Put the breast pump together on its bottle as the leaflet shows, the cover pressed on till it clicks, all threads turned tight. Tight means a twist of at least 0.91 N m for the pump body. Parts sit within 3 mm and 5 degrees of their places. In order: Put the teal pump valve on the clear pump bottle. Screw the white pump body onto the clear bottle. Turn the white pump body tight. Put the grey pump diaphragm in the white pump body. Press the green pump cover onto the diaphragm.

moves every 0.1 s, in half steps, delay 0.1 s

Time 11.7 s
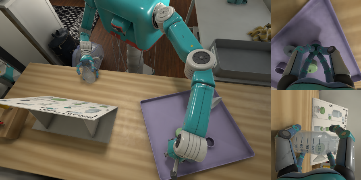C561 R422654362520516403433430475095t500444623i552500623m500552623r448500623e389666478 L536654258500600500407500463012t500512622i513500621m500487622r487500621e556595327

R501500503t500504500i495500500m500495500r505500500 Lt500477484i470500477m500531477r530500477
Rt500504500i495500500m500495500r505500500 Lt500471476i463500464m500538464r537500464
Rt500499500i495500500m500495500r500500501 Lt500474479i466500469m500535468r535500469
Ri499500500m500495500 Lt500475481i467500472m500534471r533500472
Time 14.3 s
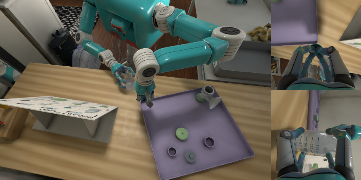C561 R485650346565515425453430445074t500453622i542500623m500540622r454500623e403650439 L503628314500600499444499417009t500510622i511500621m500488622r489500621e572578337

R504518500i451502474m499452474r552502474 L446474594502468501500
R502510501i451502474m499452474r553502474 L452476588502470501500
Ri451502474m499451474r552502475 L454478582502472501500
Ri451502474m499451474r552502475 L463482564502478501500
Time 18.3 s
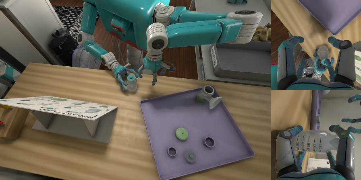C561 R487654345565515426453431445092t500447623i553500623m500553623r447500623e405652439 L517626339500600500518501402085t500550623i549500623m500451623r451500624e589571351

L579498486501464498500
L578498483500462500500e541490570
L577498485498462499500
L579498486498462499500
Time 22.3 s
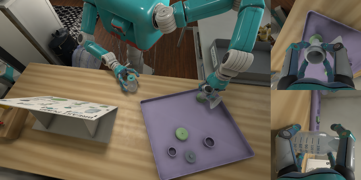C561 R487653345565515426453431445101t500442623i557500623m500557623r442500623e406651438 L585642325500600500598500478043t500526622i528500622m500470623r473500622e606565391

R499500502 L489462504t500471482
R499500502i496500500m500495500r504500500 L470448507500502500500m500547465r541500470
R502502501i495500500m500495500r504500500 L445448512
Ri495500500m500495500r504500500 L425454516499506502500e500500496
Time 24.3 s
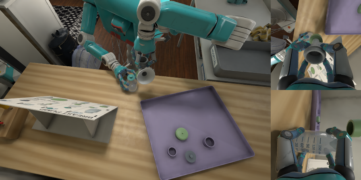C561 R487654345565515426454431445076t500453623i543500623m500543623r453500623e406652438 L501606342493599489585500447041t500525621i527500622m500470622r474500621e575572340

L435500514496506503500i456497467m502547464r541497471
L462500510499504502500i456497467m502546464r541497471
L484502505t500472483i456497467m502546465r541497471
L497502501i456497467m502546464r541497471
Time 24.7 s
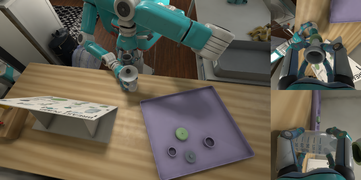C561 R487654345565515426453431445076t500453623i543500623m500543623r453500623e406652438 L487606345491599487582499443041t500525621i527500622m500470622r474500621e558573332

L503500499499500502500i456497467m502547464r541497471
Li456497467m502547464r541497471
Ri450501474r553501476 Li456497467m502546464r541497471
Ri450501474r553501476 Li456497467m502546464r541497471
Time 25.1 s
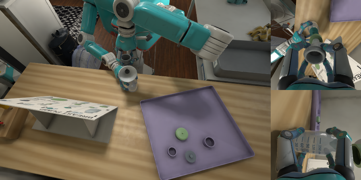C561 R487654345565515426454431445076t500453623i543500623m500543623r453500623e406652438 L486607345491599487582500442041t500525621i527500622m500470622r474500621e558573332

Ri450501474r553501476 L512506504502500501500t500472484i456497467m502546464r541496472
Ri450502474r553502476 L530518508507502504500i456497467m502546464r541496472
Ri450502474r553502476 L536528509507502504500i456497467m502546464r540496472
Ri450502474r553502476 L528532507i456497467m502546464r540496472
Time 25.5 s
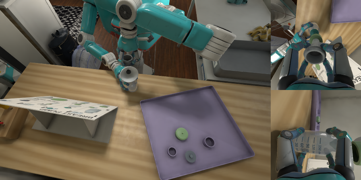C561 R487654345565515426454431445076t500453623i543500623m500543623r453500623e406652438 L489609346490599489581502442041t500525621i527500622m500470622r474500621e562574333

Ri450502474r553502476 L513526504502500501500i456496467m502546464r540496472
Ri450502474r553502476 L505518503i456496467m502546464r540496472
Ri450502474r553502476 L502512501i456496466m502546463r540496472
Ri450502474r553502476 L499506497i456496466m502546463r540496472
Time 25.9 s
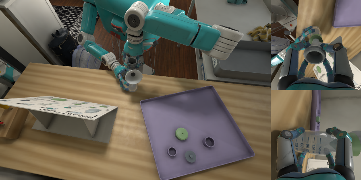C561 R487654345565515426454431445076t500453623i543500623m500543623r453500623e406651438 L492615347489599491581504442041t500525621i527500622m500470622r474500621e568575335

Ri450502474m501450473r553502476 L497504496t500473484i456496466m502546464r540496472
Ri450502474m501450473r553502476 L497504496503500499500i457496467m502546465r540496472
Ri450502474m501450473r553502476 L495504493506500496500i457496467m502546465r540496473
Ri450502474r553502476 L492502489511500492500i456496467m502546464r540496473
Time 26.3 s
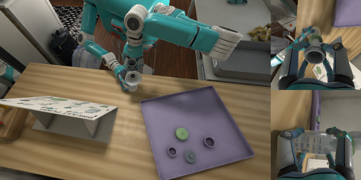C561 R487654345565515426454431445076t500453623i543500623m500543623r453500623e406651438 L492617347489599492581504442041t500525621i527500622m500470622r474500621e567576335

Ri450502474r553503476 L492502489512500490500i456496467m502546464r540495473
Ri450503474m501450473r553503476 L494504490512500490500t500473485i456496467m502546464r540495473
Ri450503474m501450473r553503476 L496504494508500493500i457496467m502546464r540495473
Ri450503474m501450473r553503476 L499502497i456496467m502546464r540495473
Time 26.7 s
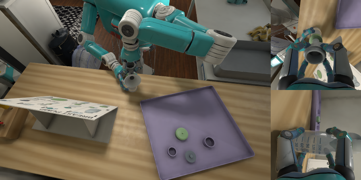C561 R487654345565516426454431445076t500453623i543500623m500543623r453500623e406651438 L490618344496600500582504442041t500525621i527500622m500470622r474500621e563578332

Ri450503474m501450474r553503476 Li456496466m502546464r540495473
Ri450503474m501450473r553503476 Li456496467m503546464r540495473
Ri450503474m501450473r553503476 Li457496467m503546464r540495473
Ri450503474m501450473r553503476 L502498501500512500500i457496467m503546464r540495474
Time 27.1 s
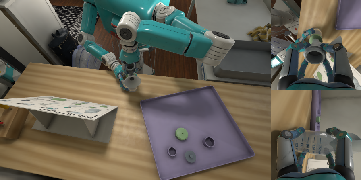C561 R487654345565516426454431445076t500453623i543500623m500543623r453500623e406651438 L490619344497600502582504442041t500525621i527500622m500470622r474500621e562578332

Ri450503474m501450473r553503476 L500500500498532499500i456495467m503546464r540495474
Ri450503474m501450473r553503476 L500502500498556499500i456495466m503546463r539495473
Ri450503474m501449473r553503476 L500502500500576500500i456495466m503546463r540495473
Ri450503474m501449473r553503476 L500502500500590500500i456495466m503546464r540495473
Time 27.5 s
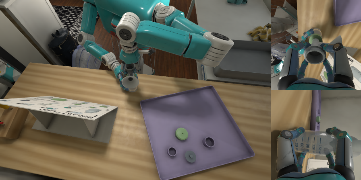C561 R487654345565516426454431445076t500453623i543500623m500543623r453500623e406651438 L490619344497600502571503430041t500525621i527500622m500470622r474500622e561579331

Rt500537488i449503474m501449473r553503476 L498504499498592499500t500474485i456495465m503546464r540494473
Ri449503474m501449473r553503476 L497502501498592499500i456495466m503546464r540494473
Ri450503474m501449473r553504476 L499502502500592500500i457495467m503546464r540494473
Ri450503474m501449473r553504476 L499502502500594500500i457495467m503546464r540494474
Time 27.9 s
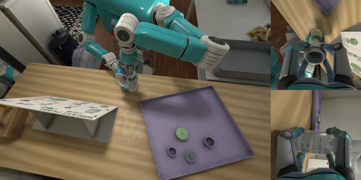C561 R487654345565516425453431445076t500453623i543500623m500543623r453500623e406652438 L490619344500600504505504400041t500525621i527500621m500470622r473500622e559582330

Ri449503474m501449473r553504476 L499502502499594502500t500474486i456495466m503546464r540494474
Ri449503474m501449473r553504476 L499502502497594501500i456495466m503546463r540494473
Ri449504474m501449473r553504476 L499502502498594499500i457495466m503546463r541494473
Ri449504474m501449473r553504476 L499502502498594499500i457495467m503546464r541494473
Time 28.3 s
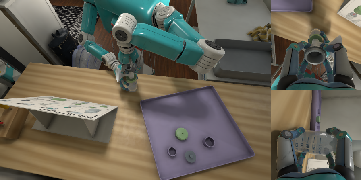C561 R487654345565516425453431445076t500453623i543500623m500543623r453500623e406652439 L489619344502600504441504420041t500525621i526500621m500471622r473500622e557585329

Ri449504474m501449473r553504476 L501502503499592502500i457495466m503545464r541494472
Ri449504474m501449473r552504476 L501500503499592502500i457495466m503545464r541494472
Rt500536489i449504474m501449473r553504476 L501502503500592500500i457495467m503546464r541494473
Ri449504474m501449473r553504477 L501502503498594499500i457495467m503545465r541494473
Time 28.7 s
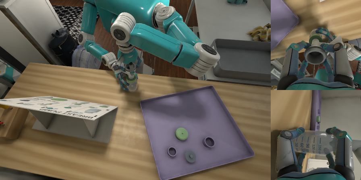C561 R487654345565516425454431445076t500453623i543500623m500542623r453500623e406652439 L489619345504600502403504476041t500525621i526500621m500471622r473500622e554588327

Ri449504474m501449472r552504476 L503502504497594501500i457495467m503545465r541494473
Ri449504474m501449472r552504476 L503500504499594502500i457495467m503545465r541494473
Ri449504474m501449472r552504476 L503502504500592500500i457495467m503546464r541494473
Ri449504474m501449472r552504476 L503502504500592500500i457495467m503546464r541494473
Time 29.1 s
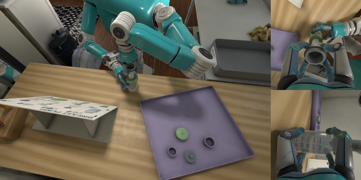C561 R487654345565516425454431445076t500453623i543500623m500542623r453500623e406652438 L489619345504600499410504543041t500525621i526500621m500471622r473500622e552591327

Ri449504474m501449472r552504476 L504502502499592502500i457494467m503545464r541494473
Ri449504473m501449472r552504476 L504502502499594502500i457494467m503545464r541493473
Ri449504473m501449472r552504476 L504500502500594500500i457494467m503545464r541493473
Ri449504473m501449472r552504476 L504502502500594500500i457494467m503545464r541493473
